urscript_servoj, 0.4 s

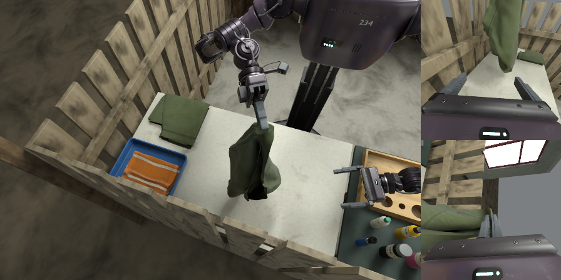R joints 33 50 -2 131 -62 -25 2, 546 -158 628, 84 48 -24, 21 12 97, 4. L joints 13 46 -21 91 -54 20 26, 514 139 294, 32 -88 -34, -94 -34 0, 110. Torso joints 934. Base. Camera 885 -120 1211, -39 -24 -89, -35 93 -9
servoj([0.5787, 0.8765, -0.0335, 2.2789, -1.0827, -0.4447, 0.0387]) # right
rq_move(246) # right
servoj([0.2331, 0.8045, -0.3728, 1.5950, -0.9403, 0.3487, 0.4538]) # left
rq_move(1) # left
set_torso([0.934])
set_base([0.000, 0.000, 0.0000])

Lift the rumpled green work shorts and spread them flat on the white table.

servoj([0.5778, 0.8771, -0.0324, 2.2805, -1.0812, -0.4450, 0.0370]) # right
rq_move(242) # right
